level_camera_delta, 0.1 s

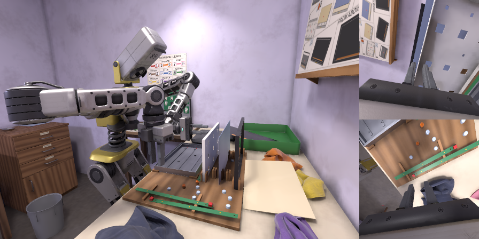R -82 239 527, 0 100 0, 79 0 -61, 26. L 114 215 800, 93 0 -38, 0 100 0, 18. Base. Camera 401, -1 20 98, 100 4 0

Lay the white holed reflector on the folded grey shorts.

R500500500 L506499498 B500500500
